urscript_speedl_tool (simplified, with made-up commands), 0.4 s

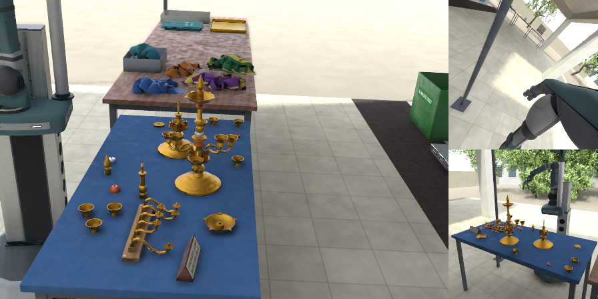R -882 529 1346, 1 100 0, -26 0 -96, 96, tips 15 -12 123, 21 106 124, 4 106 125. Base. Camera 931, 2 42 91, 100 -4 0

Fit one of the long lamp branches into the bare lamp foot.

speedl(in_tool([0.001, 0.000, 0.000, 0.00, 0.00, 0.00]), a=5)
rq_move(0)
set_thumb([0.000, 0.000, 0.000])
set_index([0.000, 0.000, 0.000])
set_middle([0.000, 0.000, 0.000])
set_base([0.288, 0.034, 0.613])
